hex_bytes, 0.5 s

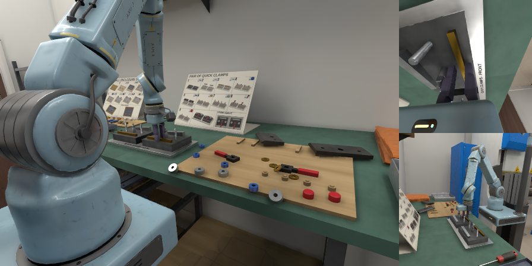R -163 214 721, 0 100 0, -55 0 -83, 17. Base. Camera 267, -2 28 96, 100 6 0

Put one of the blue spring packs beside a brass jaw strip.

8C877B51B8028008C993F800800800
